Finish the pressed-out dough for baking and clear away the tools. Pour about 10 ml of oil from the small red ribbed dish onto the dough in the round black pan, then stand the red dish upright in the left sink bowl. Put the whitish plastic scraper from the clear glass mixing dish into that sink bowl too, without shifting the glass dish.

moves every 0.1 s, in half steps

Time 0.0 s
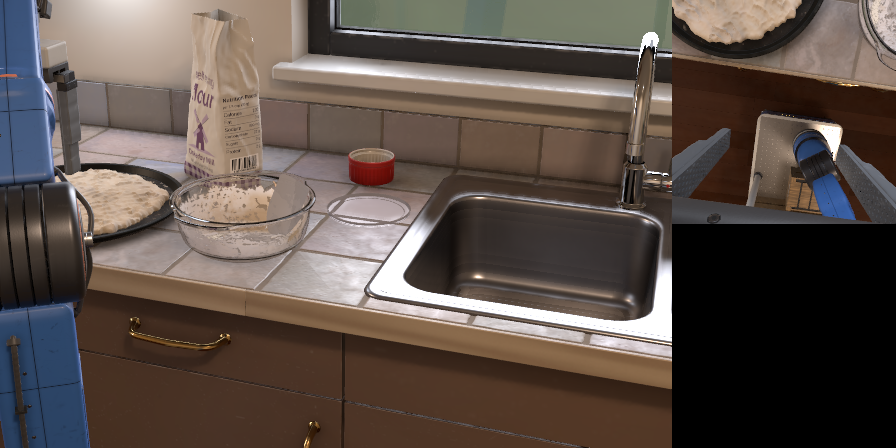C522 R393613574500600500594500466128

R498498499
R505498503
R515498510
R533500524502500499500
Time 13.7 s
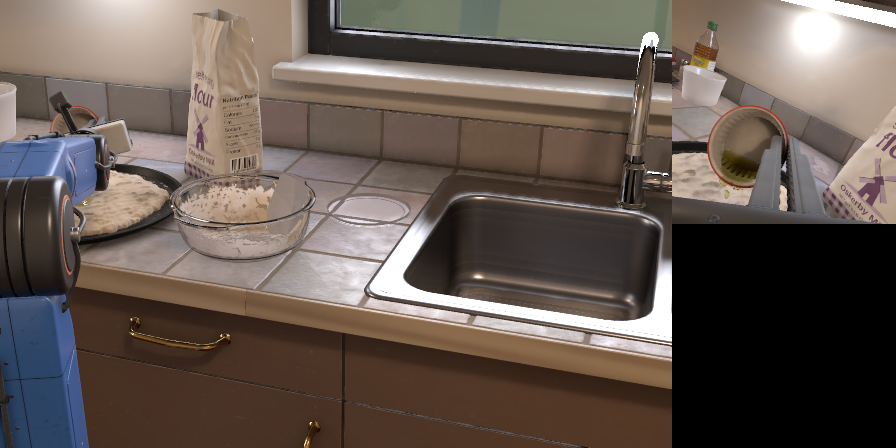C522 R397625663489509599597479513007

hold
hold
R500496500498500501500
R501500502492500500500
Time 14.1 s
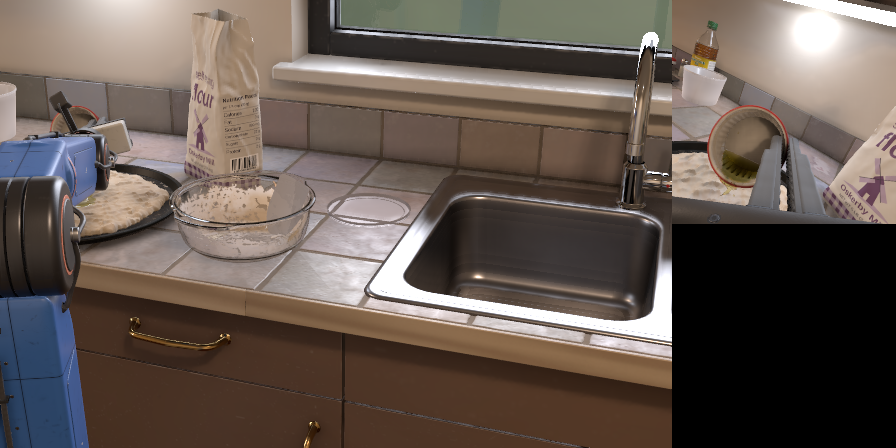C522 R397625663489510599597479513007

R499504504482500501500
R498504507474500503500
R498508509468502502500
R500510508466502503500
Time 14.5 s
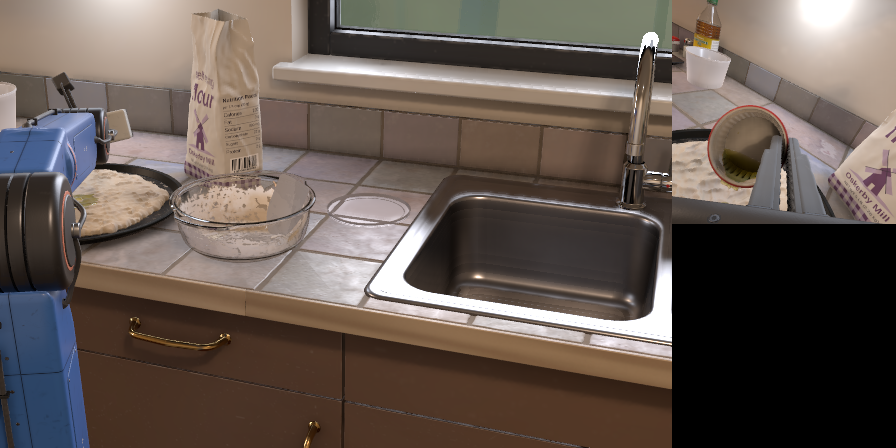C522 R397627664489525596597481516007

R502510506466504505500
R503512503467506507500
R504512501467508509500
R504512501468510511500
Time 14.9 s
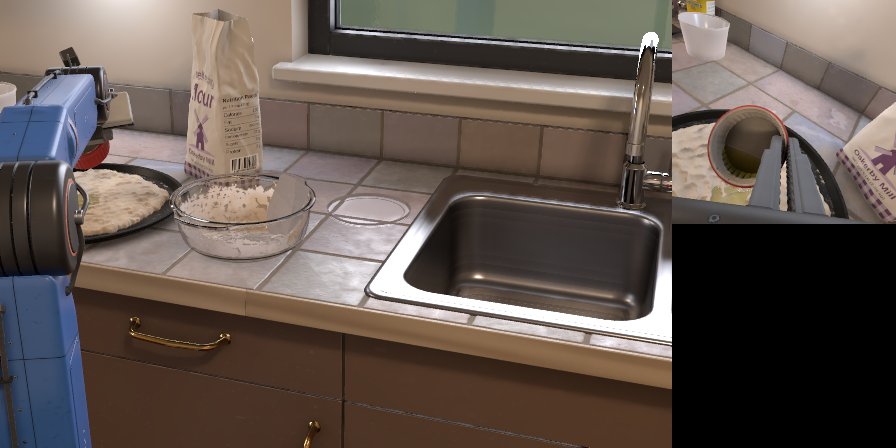C522 R398631665491549587598489516007

R504512499468510511500
R504514499468510511500
R503514497468512511500
R503512495467512509500
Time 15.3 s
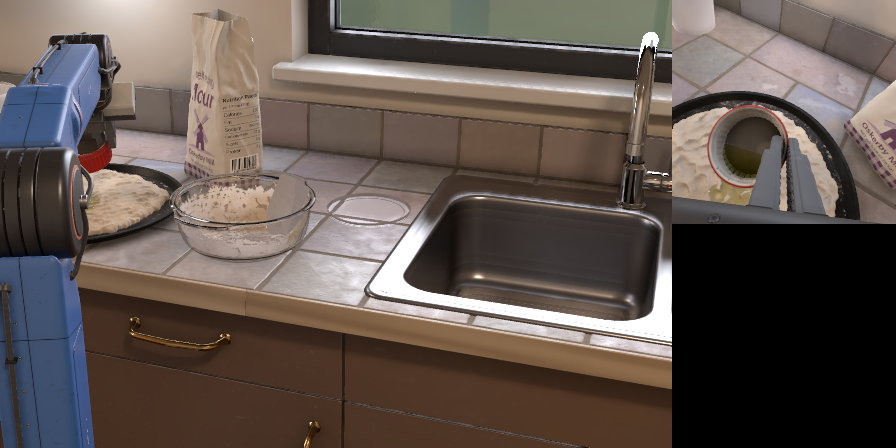C522 R399634666493568573599499511007

R502510493468510504500
R503510495472508503500
R501506496480506503500
R499500496486502502500
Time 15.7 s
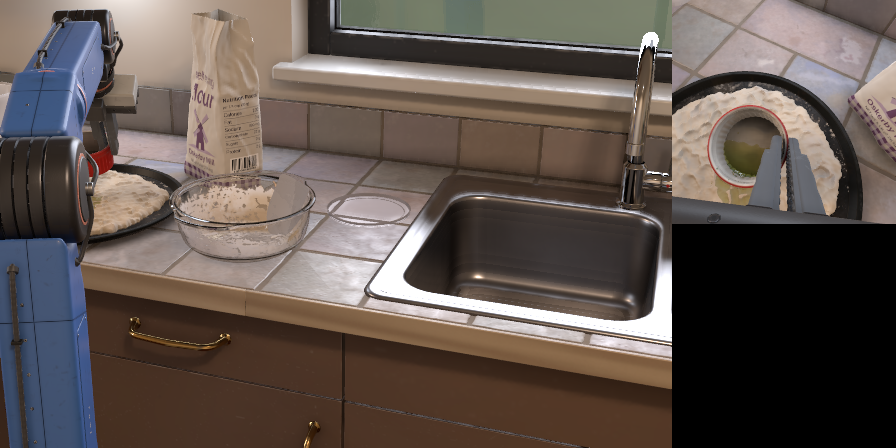C522 R400638665495583555600504503007

hold
hold
R499494498
hold
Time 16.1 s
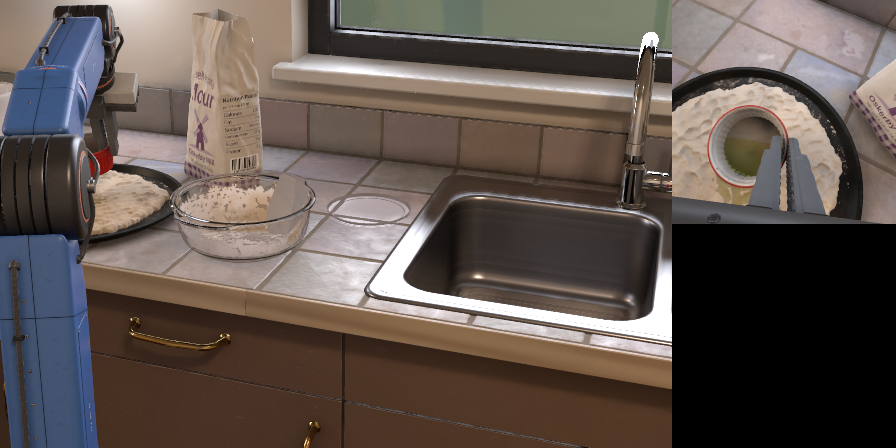C522 R400638665495585552600504503007

hold
hold
hold
hold
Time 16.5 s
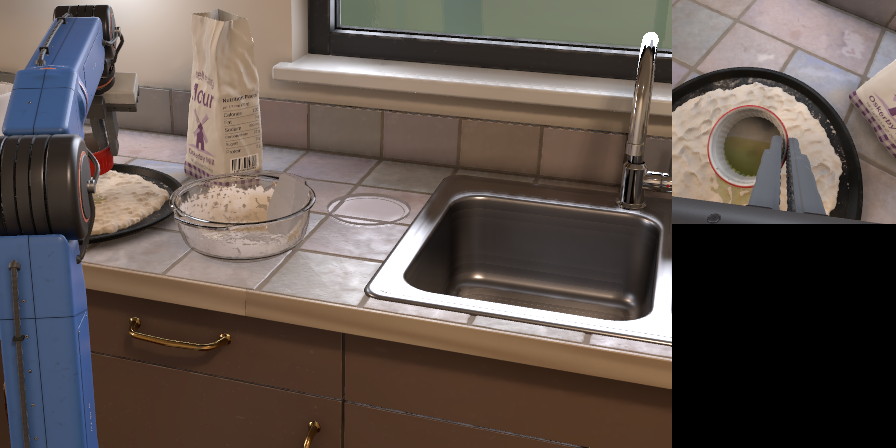C522 R400638665495585552600504503007

hold
hold
hold
hold
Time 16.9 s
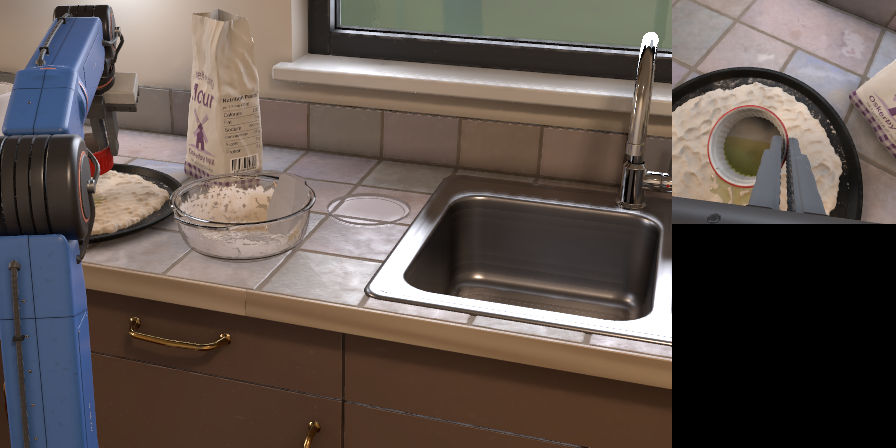C522 R400638665495585552600504503007

hold
hold
hold
hold
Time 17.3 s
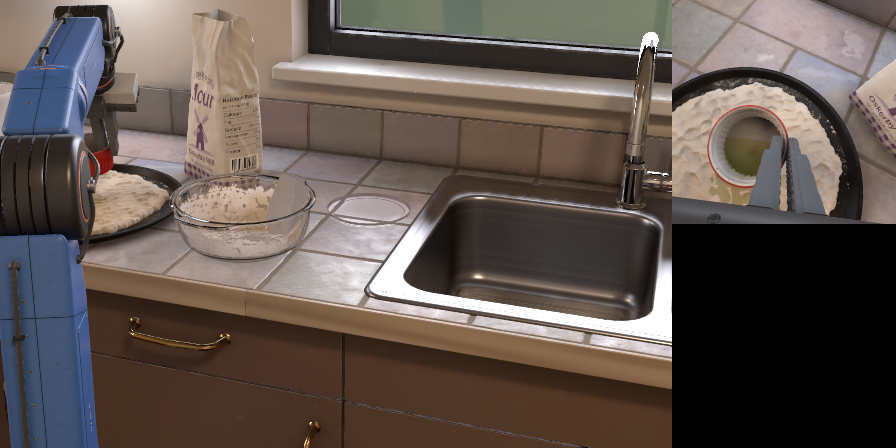C522 R400638665495585552600504503007

hold
hold
hold
hold
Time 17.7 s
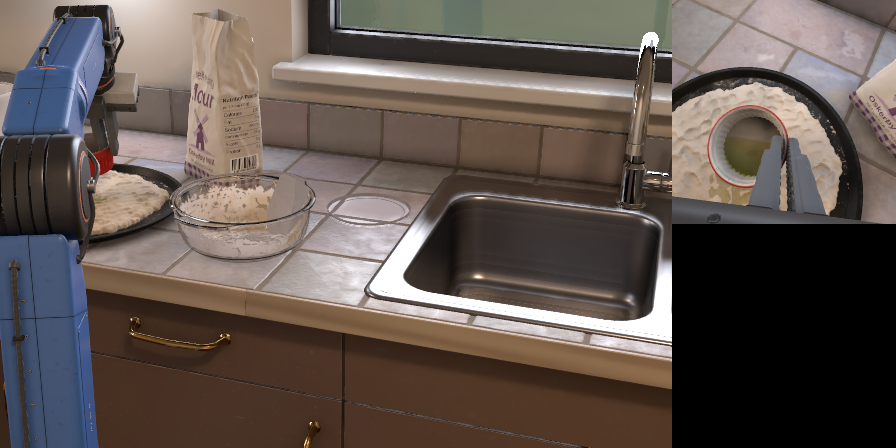C522 R400638665495585552600504503007

hold
hold
hold
hold
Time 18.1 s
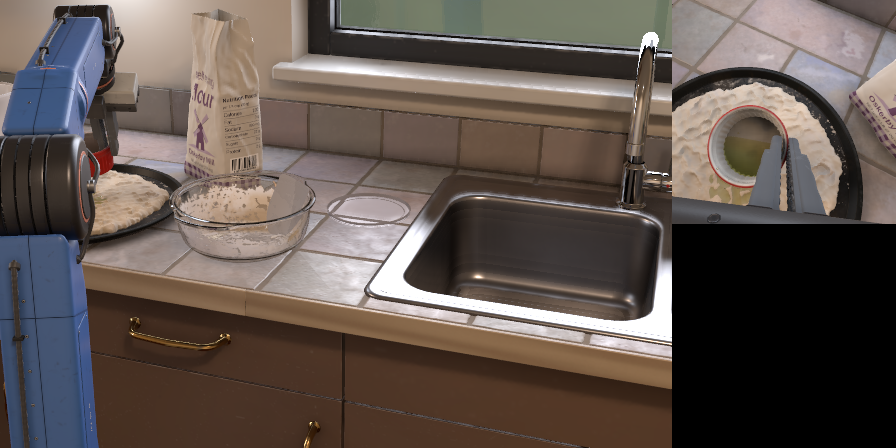C522 R400638665495585552600504503007

hold
hold
hold
hold
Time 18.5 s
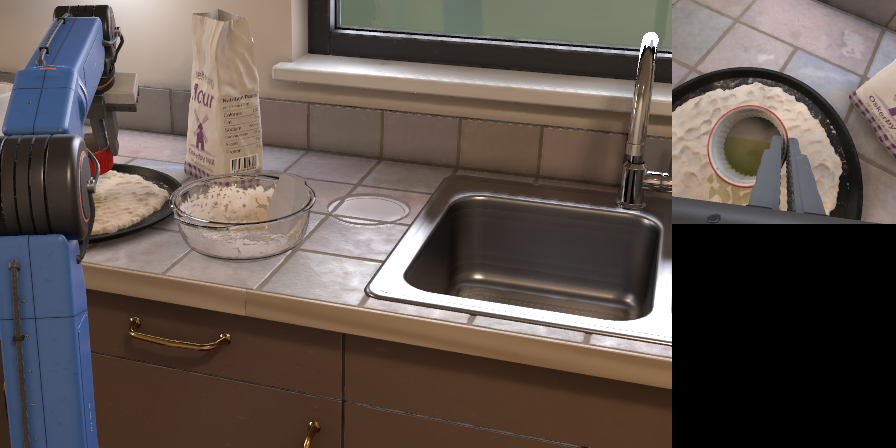C522 R400638665495585552600504503007

hold
hold
hold
hold
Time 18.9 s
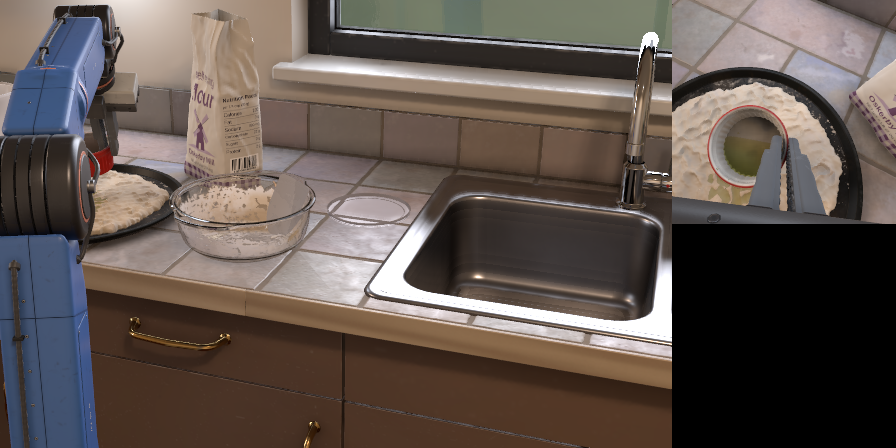C522 R400638665495585552600504503007

hold
hold
hold
hold
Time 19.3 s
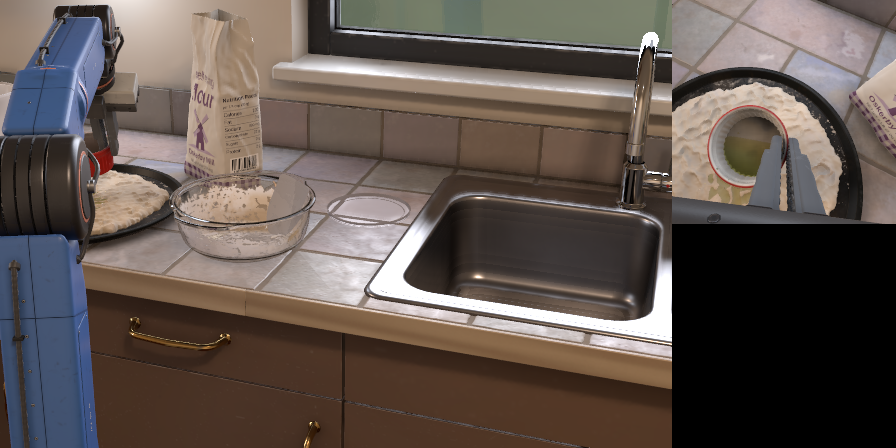C522 R400638665495585552600504503007

hold
hold
hold
hold
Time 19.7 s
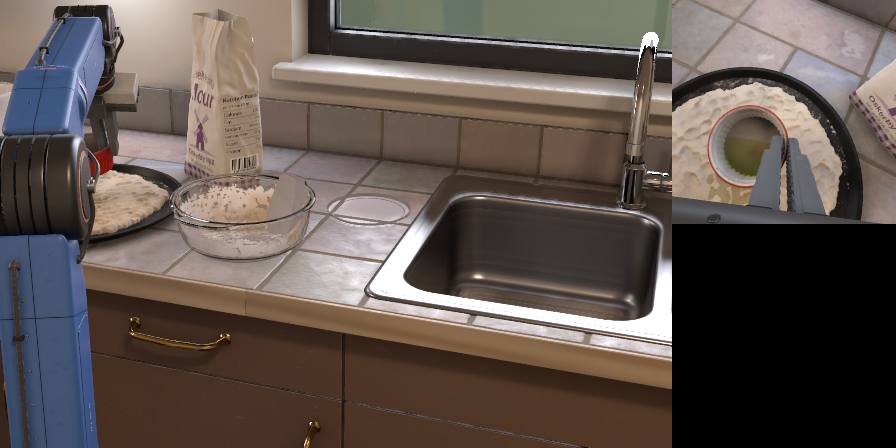C522 R400638665495585552600504503007

hold
hold
hold
R507486494498502501500
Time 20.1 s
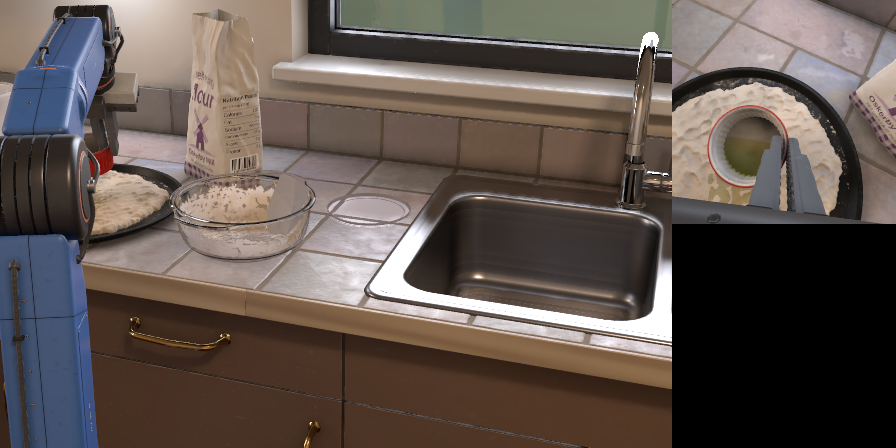C522 R400638665495585552600504503007

R518476489494504502500
R539464477488504501500
R562458467484506500500
R581454460482508501500
